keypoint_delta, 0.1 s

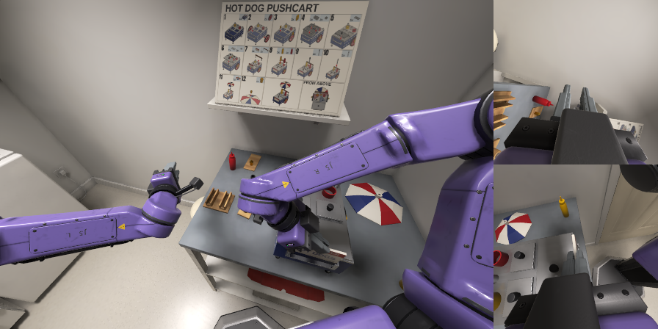R 174 402 152, 72 66 -20, -27 0 -96, 5. L -243 381 384, -23 22 95, -9 -97 20, 22. Base. Head -12 43. Camera 596, 0 68 73, 100 0 0

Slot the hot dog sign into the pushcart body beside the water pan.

R501504499500500496502501504 L500500500 B500500500
